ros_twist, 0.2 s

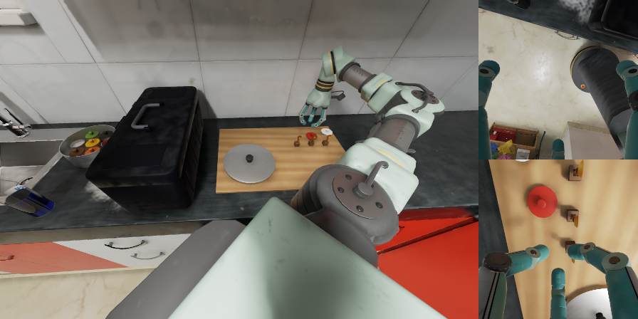R 246 -719 124, 0 1 -100, -26 97 1, 28, tips 0 -22 147, 19 11 147, -19 11 146. L 521 191 435, 0 0 -100, 0 -100 0, 142, tips 0 82 147, 71 -41 147, -71 -41 147. Base. Head -48 48. Camera 77 -61 544, 45 -50 -75, -74 -67 0

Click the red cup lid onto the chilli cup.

right_twist: {linear: {x: -0.045, y: -0.143, z: -0.106}, angular: {x: 0.00, y: 0.00, z: 0.00}}
right_gripper: {position: 0.028}
right_thumb: {thumb_x: 0.000, thumb_y: 0.000, thumb_z: 0.000}
right_index: {index_x: 0.000, index_y: 0.000, index_z: 0.000}
right_middle: {middle_x: 0.000, middle_y: 0.000, middle_z: 0.000}
left_twist: {linear: {x: 0.000, y: 0.000, z: 0.000}, angular: {x: 0.00, y: 0.00, z: 0.00}}
left_gripper: {position: 0.142}
left_thumb: {thumb_x: 0.000, thumb_y: 0.000, thumb_z: 0.000}
left_index: {index_x: 0.000, index_y: 0.000, index_z: 0.000}
left_middle: {middle_x: 0.000, middle_y: 0.000, middle_z: 0.000}
cmd_vel: {linear: {x: 0.000, y: 0.000}, angular: {z: 0.00}}
head: {pan: 0.00, tilt: 0.00}
